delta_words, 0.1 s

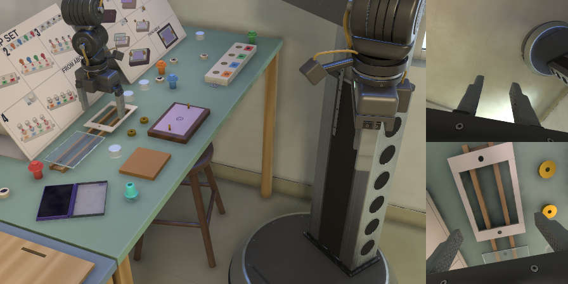R -325 723 1207, 0 100 0, 92 0 -40, 108. L 203 430 585, 0 100 0, 18 0 98, 40. Base. Camera 781, -1 57 82, 100 3 0

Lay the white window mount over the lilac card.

R left 1 down 13 near 1 tipaway 0 L right 0 B500500500
